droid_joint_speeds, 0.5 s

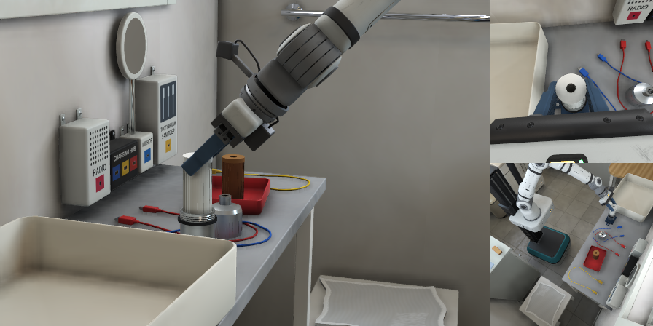R joints -25 30 101 -69 23 -90, 704 214 164, 70 -7 -71, -10 -100 0, 41. Torso joints 482. Camera 464 1340 429, 15 -96 -23, -99 -15 2

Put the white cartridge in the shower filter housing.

[0.00, 0.08, 0.03, -0.26, -0.03, 0.29, 0.66, 0.000]
